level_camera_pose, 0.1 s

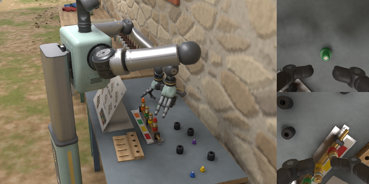R 165 811 1400, 0 100 0, -58 0 -81, 20, tips 0 -20 129, 23 100 131, 0 18 130, -23 101 131. L 124 947 1755, -3 100 2, 92 3 -40, 24, tips 0 22 129, 23 -102 129, 0 -20 130, -23 -102 129. Base. Camera 1006, 0 45 89, 100 0 0
R541703600500600500442500419020t500500500i500500500m500500500r500500500 L531737689497600502592503460024t500500500i500500500m500500500r500500500 B500500500

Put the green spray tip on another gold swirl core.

R548701589500600500442500419020i500503498r500502498 L532741688498600502591503460024t500500499
